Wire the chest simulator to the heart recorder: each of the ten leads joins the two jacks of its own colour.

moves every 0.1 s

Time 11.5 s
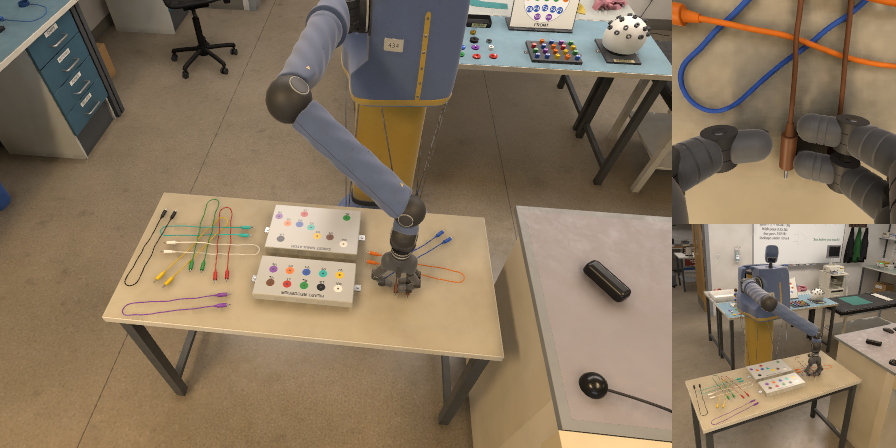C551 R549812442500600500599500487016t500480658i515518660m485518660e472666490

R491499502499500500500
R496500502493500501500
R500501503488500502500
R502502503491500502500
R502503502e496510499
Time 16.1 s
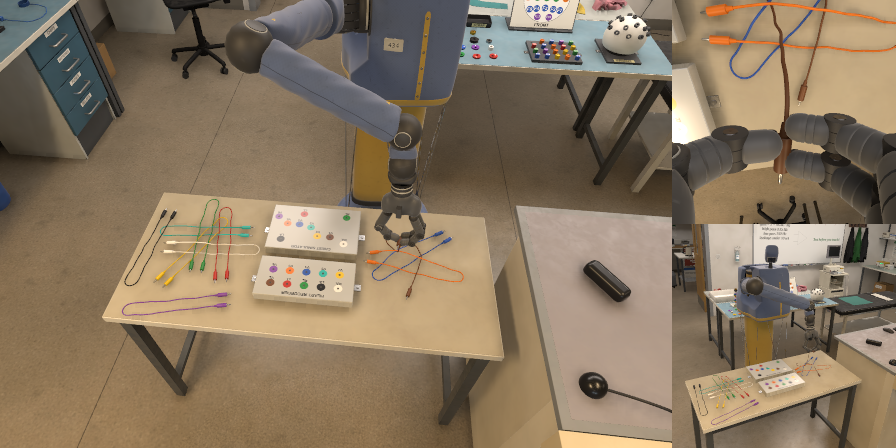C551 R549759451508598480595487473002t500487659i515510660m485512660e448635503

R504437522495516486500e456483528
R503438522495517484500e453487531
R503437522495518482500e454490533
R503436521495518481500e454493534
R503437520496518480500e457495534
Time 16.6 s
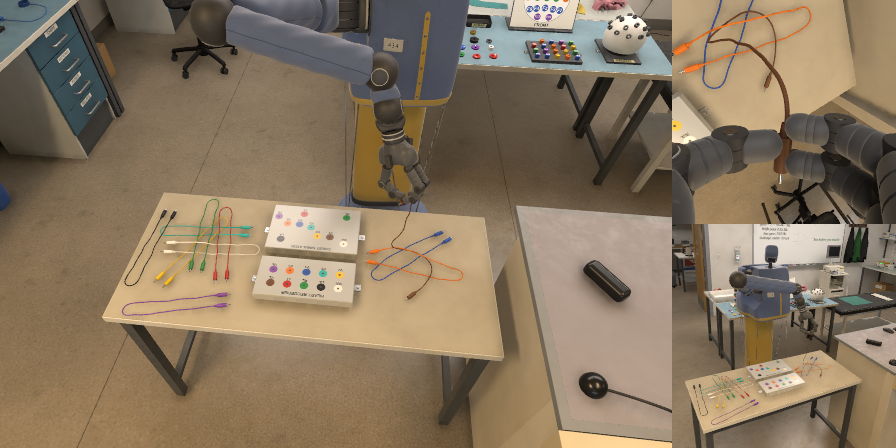C551 R551726462527589464574457449002t500487659i515510660m485512660e426627519

R503437516497518478500e459498535
R502437512498517478500e461500535
R501436508499515478500e465503533
R501434504499514479500e468502531
R501434502500512480500e472501529
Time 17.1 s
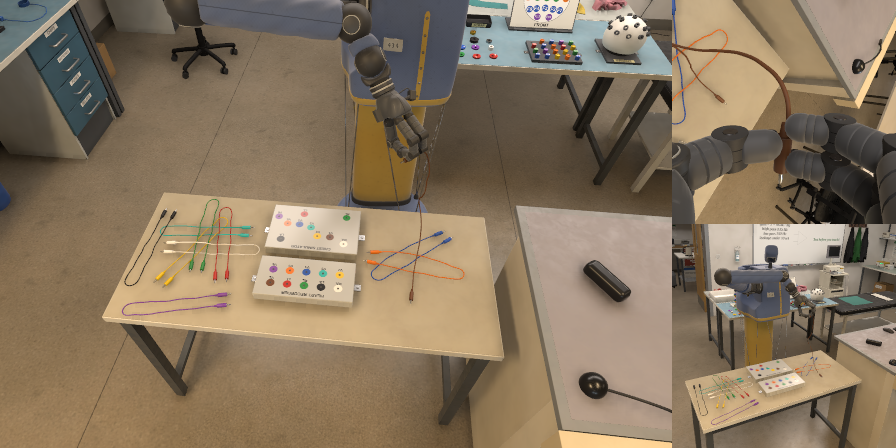C551 R551692467546574450534434434002t500487659i515510660m485512660e409624536

R501435501500511481500e476500527
R501434502500509483500e481497524
R501435502500507486500e486494521
R502434501500505489500e491490518
R502435501500503492500e496487515
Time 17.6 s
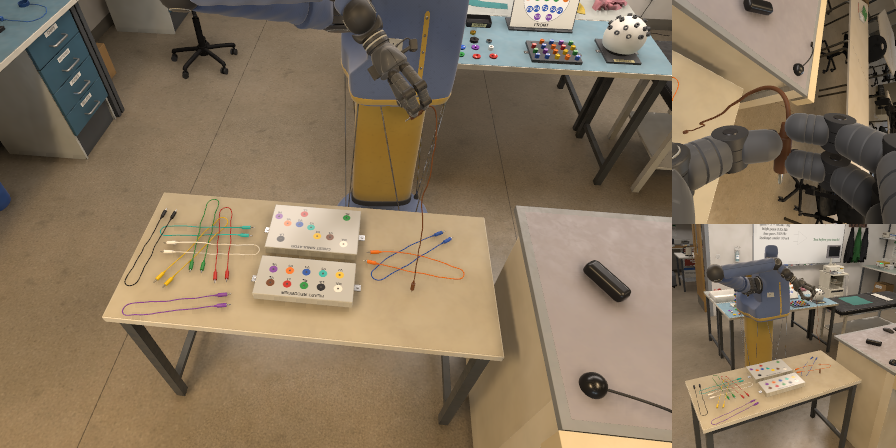C551 R551658467556560442504429430002t500487659i515510660m485512660e402619547

R502438501e500483512
R502447501500501498500e502483509
R502467502
hold
hold
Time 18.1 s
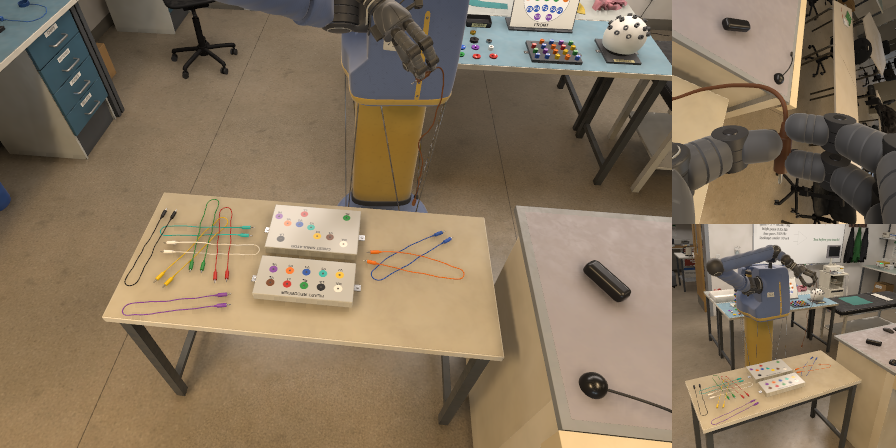C551 R552636468557558442500429430002t500487659i515510660m485512660e403611551

hold
hold
hold
R503498502
hold
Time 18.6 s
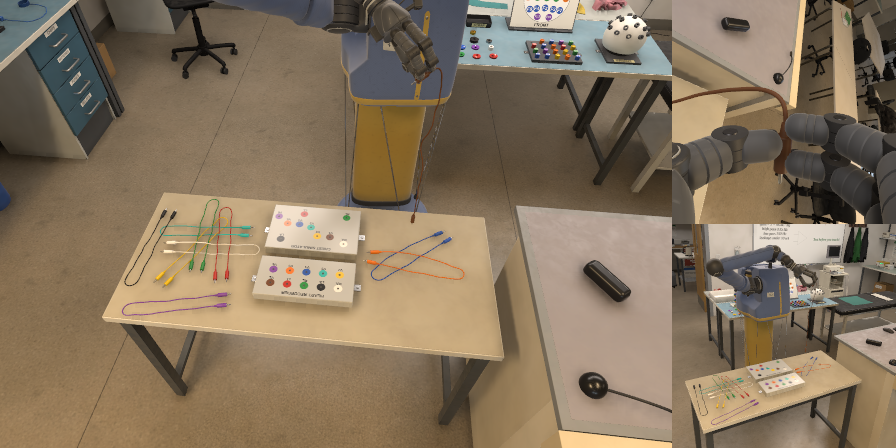C551 R552636467557557442500429430002t500487659i515510660m485512660e403611551

hold
hold
hold
hold
hold
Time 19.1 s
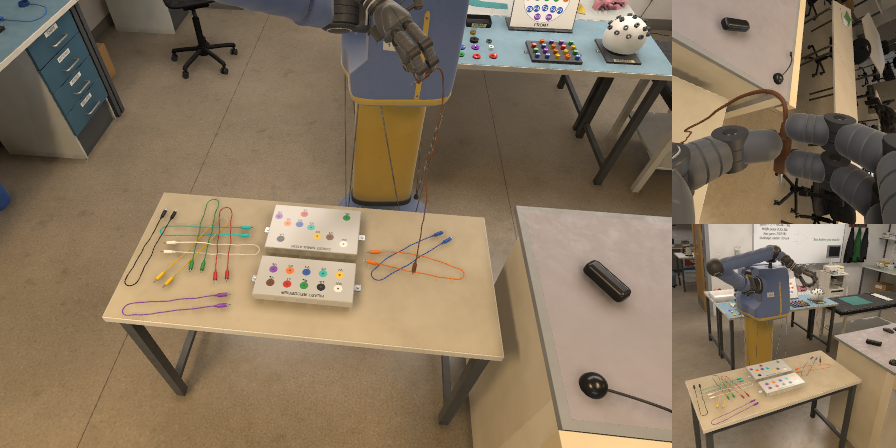C551 R552636467557557441500429430002t500487659i515510660m485512660e403611551

hold
hold
hold
hold
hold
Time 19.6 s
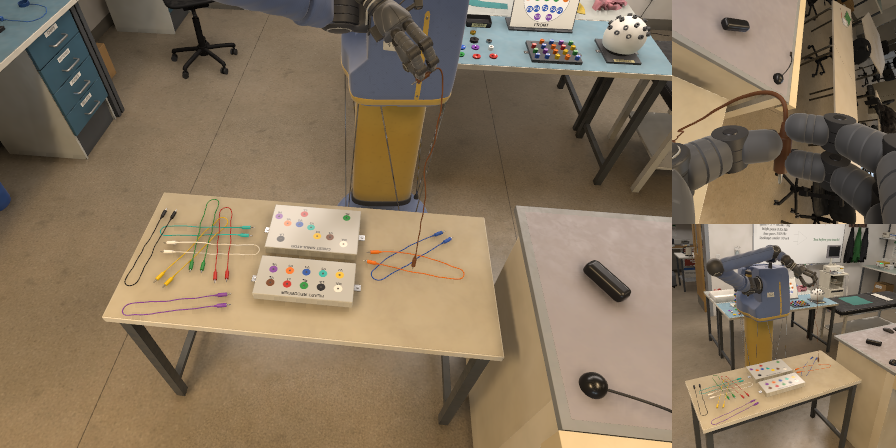C551 R552636467557557442500429430002t500487659i515510660m485512660e403611551

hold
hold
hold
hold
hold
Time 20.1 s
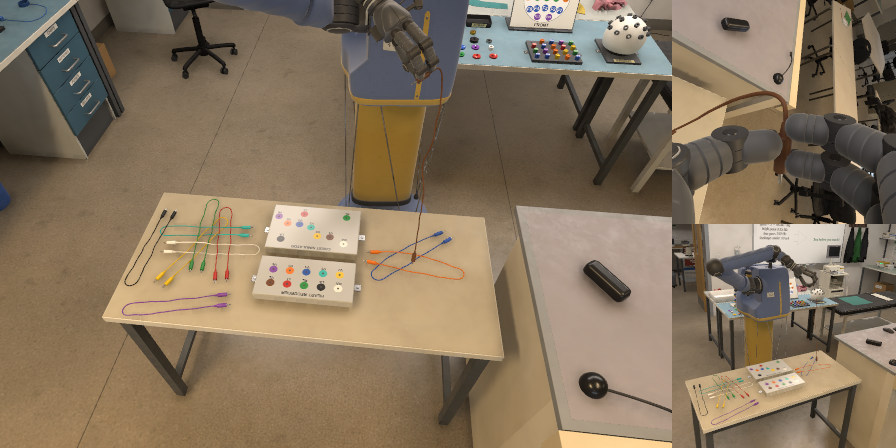C551 R552636467557557442500429430002t500487659i515510660m485512660e403611551

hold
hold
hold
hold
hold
